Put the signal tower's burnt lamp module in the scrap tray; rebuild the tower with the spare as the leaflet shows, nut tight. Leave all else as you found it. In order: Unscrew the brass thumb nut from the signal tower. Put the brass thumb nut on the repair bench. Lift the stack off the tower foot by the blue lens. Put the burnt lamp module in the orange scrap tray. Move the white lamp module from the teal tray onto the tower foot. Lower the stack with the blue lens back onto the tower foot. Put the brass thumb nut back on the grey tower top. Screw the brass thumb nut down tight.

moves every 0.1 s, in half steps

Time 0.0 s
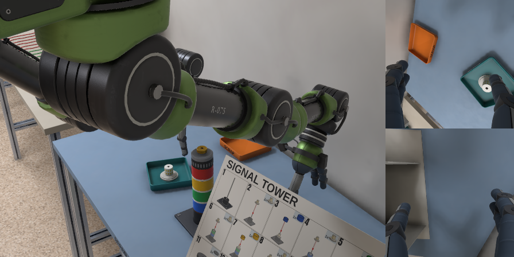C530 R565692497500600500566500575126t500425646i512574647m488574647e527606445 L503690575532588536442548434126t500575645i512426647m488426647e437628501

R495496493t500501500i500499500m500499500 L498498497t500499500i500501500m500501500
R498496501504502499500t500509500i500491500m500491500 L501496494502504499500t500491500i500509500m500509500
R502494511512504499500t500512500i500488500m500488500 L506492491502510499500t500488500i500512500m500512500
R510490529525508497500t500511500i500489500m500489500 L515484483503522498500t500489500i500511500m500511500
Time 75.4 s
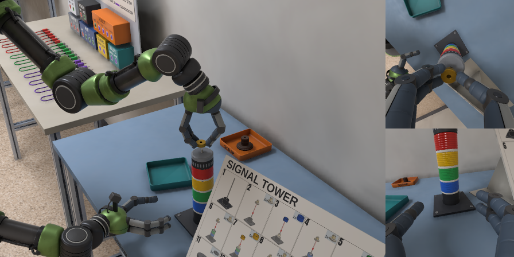C530 R475712511593508535536499407084t500448645i512550647m488550647e348682489 L504666522497600502599504484017t500518645i512485647m488484646e421647562

L499512504
L499512504
L498512502
L498510502
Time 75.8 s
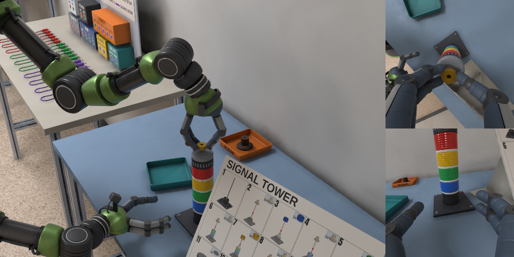C530 R475712511593508535536499407084t500448645i512550647m488550647e348682489 L505668522496600502599505484017t500518645i512485647m488484646e421648562

L498508502
hold
hold
L497500504
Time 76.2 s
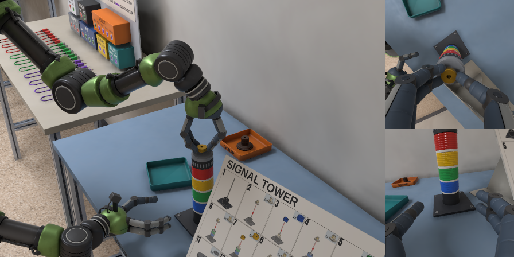C530 R475712511593508535536499407084t500448645i512550647m488550647e348682489 L505670522496600502599505484017t500518645i512485647m488483646e421648562

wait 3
Lt500493498i500507498m500506498
Lt500498499i500502499m500502499
Lt500501500i500499500m500499500
Lt500502500i500498500m500498500
Lt500503500i500497500m500497500
L497498504500492500500t500504500i500496500m500496500
L495498507499456494500t500512500i500486500m500488500
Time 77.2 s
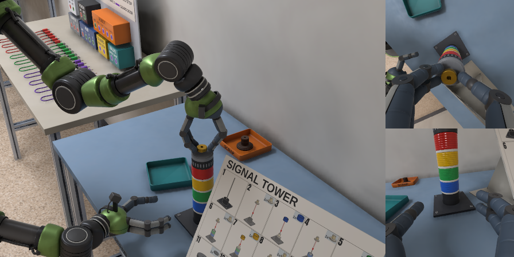C530 R475712511593508535536499407084t500448645i512550647m488550647e348682489 L505670522496600502599505486026t500523645i512481647m488479646e421648562

L490498513497416490500t500510500
L480500517497384490500
L470500516499368492500
L459500503501362496500
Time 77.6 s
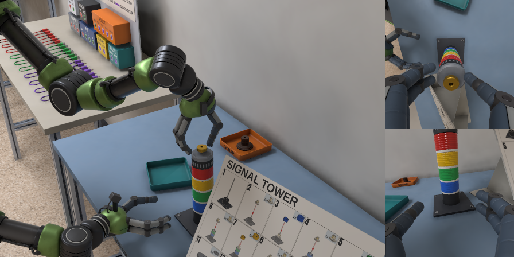C530 R475712511593508535536499407084t500448645i512550647m488550647e348682489 L501670524500600499588501548045t500532645i512469647m488469646e419649560

L453498486502368498500
L470498468502406500500
L491496460502454500500
L507496477502516500500
